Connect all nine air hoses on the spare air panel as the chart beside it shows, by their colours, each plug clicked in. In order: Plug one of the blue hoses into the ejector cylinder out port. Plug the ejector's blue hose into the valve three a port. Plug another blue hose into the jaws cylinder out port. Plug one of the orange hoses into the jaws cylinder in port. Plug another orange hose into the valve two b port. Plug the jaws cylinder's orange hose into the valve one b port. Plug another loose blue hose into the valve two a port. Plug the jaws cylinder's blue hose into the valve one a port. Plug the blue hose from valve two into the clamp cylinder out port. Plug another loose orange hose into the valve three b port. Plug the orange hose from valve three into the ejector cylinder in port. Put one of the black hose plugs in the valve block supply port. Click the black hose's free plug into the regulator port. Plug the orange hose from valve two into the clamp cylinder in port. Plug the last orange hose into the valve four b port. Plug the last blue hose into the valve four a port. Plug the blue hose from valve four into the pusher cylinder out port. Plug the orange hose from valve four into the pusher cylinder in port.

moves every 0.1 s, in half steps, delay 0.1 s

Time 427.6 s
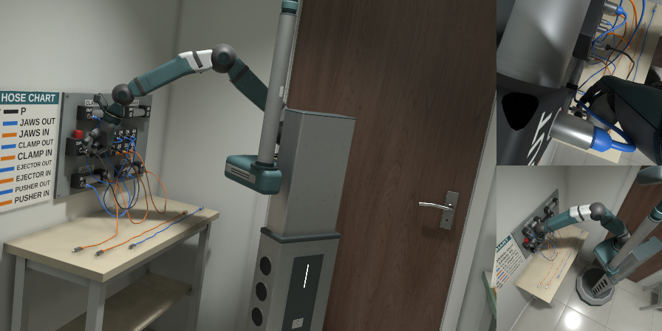C509 R371578668437561452531576557000t515534607i518556610m506542565e475484685

Rm500501499
R500500500t505517490i504484487m500501502
Rt503506497i501496494m500500506
R502500501t503498500i500505497m500501508
R507502498t502497501i499507498m500501507
R513502494t502496501i499506499
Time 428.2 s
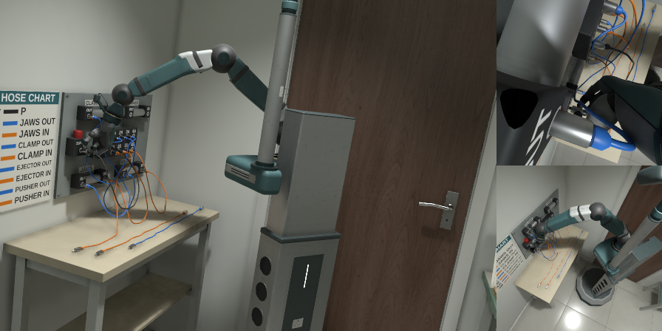C509 R372579668437562452531576557004t517533607i518560607m506543572e476483685

R516502491t501498500m500500502
R513502492t500499499i500500501m500500502
R508500494t500500499m500500501
hold
hold
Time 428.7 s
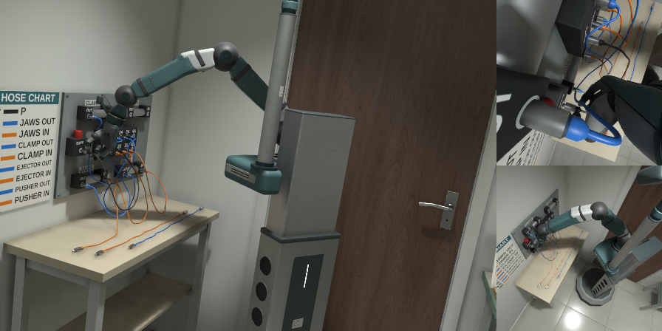C509 R374579666437561452531576556007t518531606i518563608m506543574e477482684

hold
hold
R502500501t500505500i501494499
R502502501
hold
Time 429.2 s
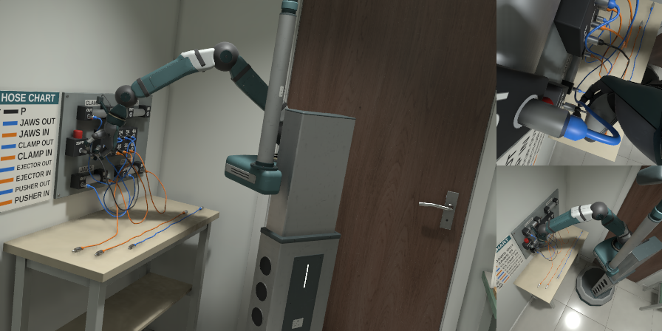C509 R375579666438561452531576556002t518534606i519559608m506543574e477482684

Rt499501500i500495500
R500498500t500499499i500498499
Rt501504497i501494497m500500497
R496496501t501507496i501493496
R493496502t501504499i501496499m500500497
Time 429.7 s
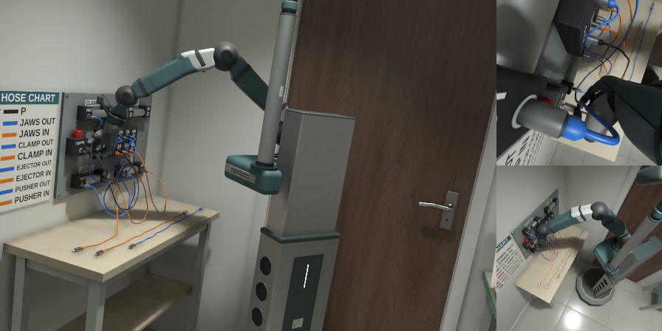C509 R375579666438561452531576556000t517535605i519556607m507544572e477482684

R492496504i501496498m500500497
R492498506t501505498i501494497m500500497
Rt502507497i501493496m500500497
Rt502508497i501492496m500500497
Rt503509496i502491495m500500497
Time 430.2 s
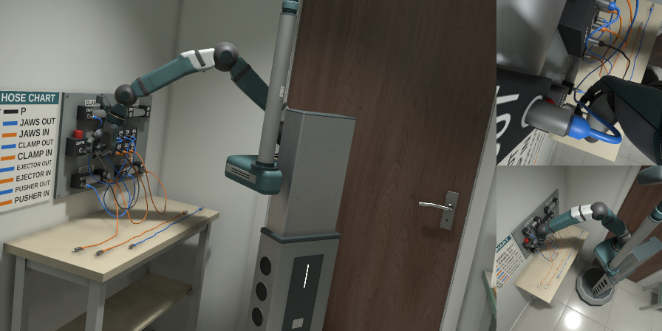C509 R374578666438562452532576557000t516535606i519556608m507544568e477482684

Rt503510496i502490495m500500497
Rm500500497
R492500504t503511494i502488493m500501498
R490498505t504517490i504483489
R485496506m500501499
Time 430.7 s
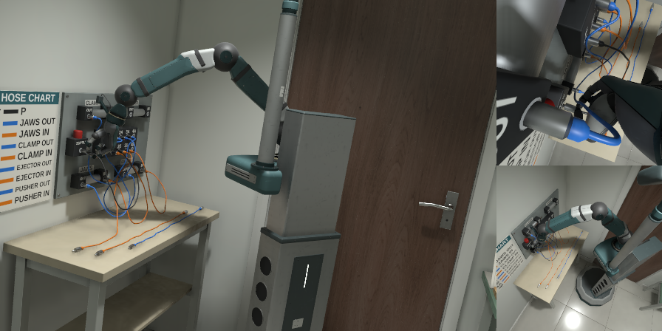C509 R374579667438562452532576557000t516536606i520556609m507544564e477482684

R482494504t504517490i502482488
R480498504
R477498505
R479500506
R486498504
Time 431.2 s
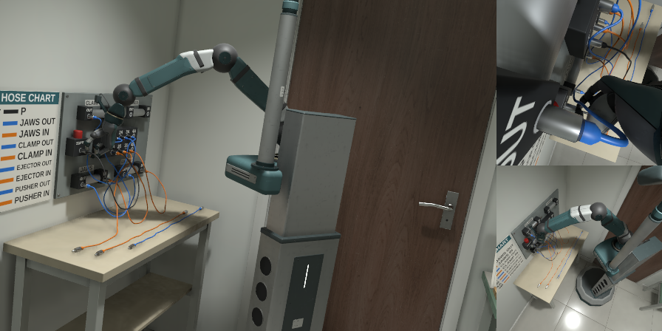C509 R373578667438562452532576557000t515537605i518557609m507545563e476483684

R491498503
hold
hold
R498500499
R505500497t504514493i503484490
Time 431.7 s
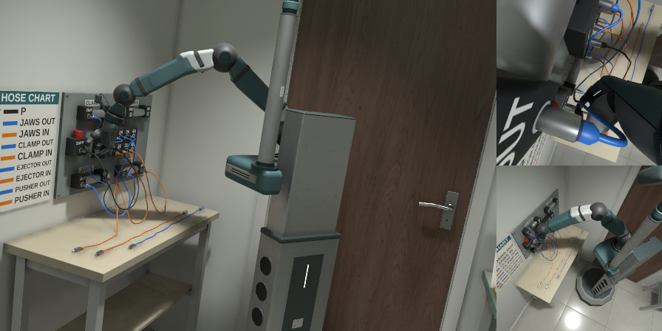C509 R373578667437562452532576556000t516536606i519556609m507545563e476483684

R506500496t504513493i503485491
Rt503513493i502486491
Rt503512494
Ri502488492
Rt501509496i500491494m500500499
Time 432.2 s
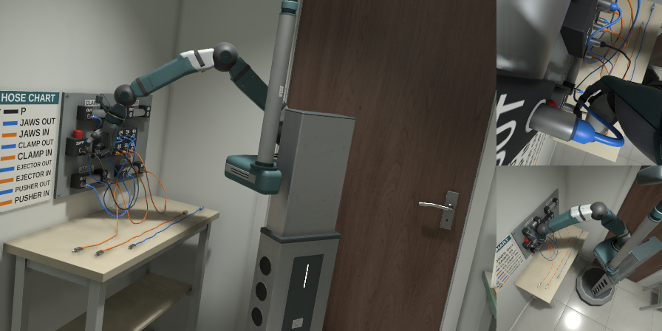C509 R374579667437561452532576556000t517536607i520555609m507545563e477482684

Rt501506498i500493496
Rt501506497
R504498499t501507496i501492495
Rt501509496i501491495
Rt501510495i502491494
Ri502490494
Rt501511494i502489493
Rt501510495i502491494m500500501
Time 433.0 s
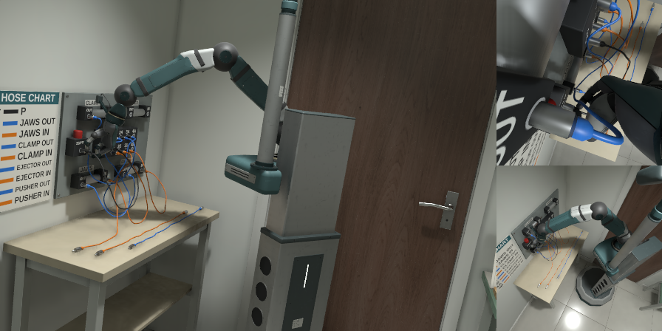C509 R374578667437561452531576556000t518535607i518555609m507545562e477482684

Rt500503498i500498496m500499505
Rt500496501i497506498m500501508
Rt500493500i498510499m500499509
Rt500491501i498511500m499499508
R499500502t500495499i499506500
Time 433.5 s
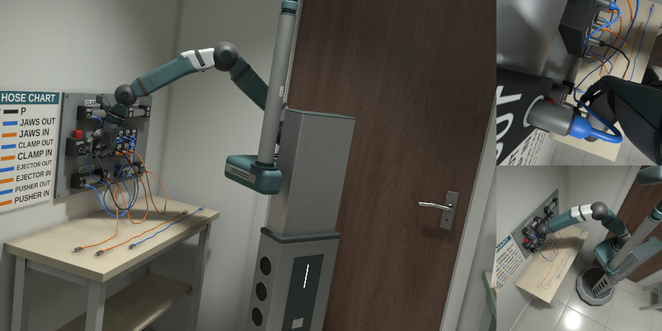C509 R374578666438561452531576556007t518531607i518563608m507544571e477482684

Rm500500502
Ri500499500
hold
hold
R505496504
R514488509500502500500
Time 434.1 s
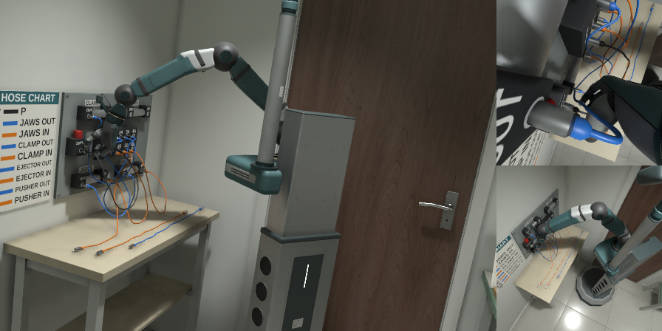C509 R374578667437561452531576556012t518528606i517566608m506543574e477481684

R528482510500500500500
R544480506502494501500
R548486501504486501500
R540492499508474501500
R528496497512468502500
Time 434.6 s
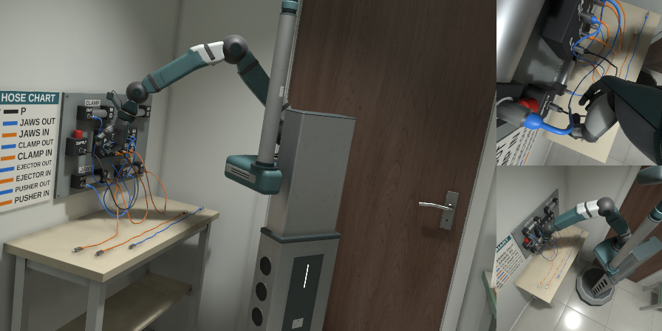C509 R385574668442562448524575562012t518528606i517566608m506543574e485474686

R522496497512464502500
R520496498512464502500
R517496499512466502500
R517496499512466502500
R518498498511464504500
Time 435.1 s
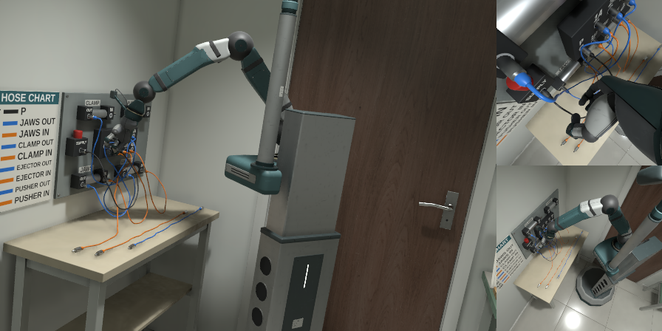C509 R391573667460568439500567574012t518528606i517566608m506543574e488471687

R518496498511464504500
R520496498512464502500
R519496500512464502500
R517496499512466502500
R519498500512466502500
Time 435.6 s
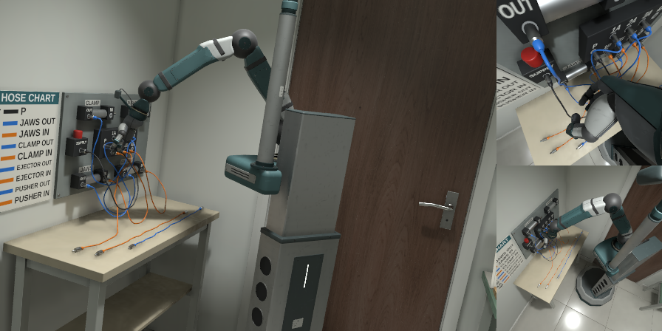C509 R396573667479575437472557577012t518528606i517566608m506543574e491468687

R519498500512464502500
R517496499513464504500
R517496499511466504500
R519496500512466502500
R519496500512464502500
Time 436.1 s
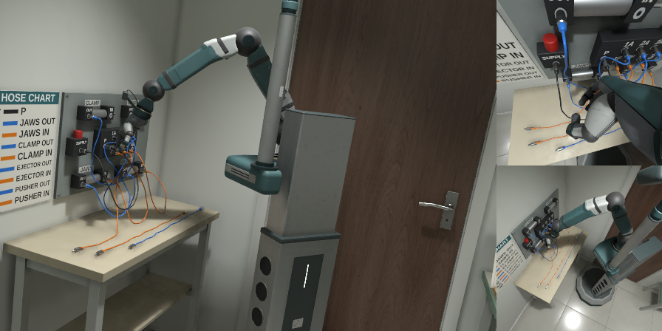C509 R402572667498582442445547569012t518528606i517566608m506543574e494466688

R518496502514464503500
R518496502514466503500
R518496502512466502500
R518496504514466503500
R517496506514466503500
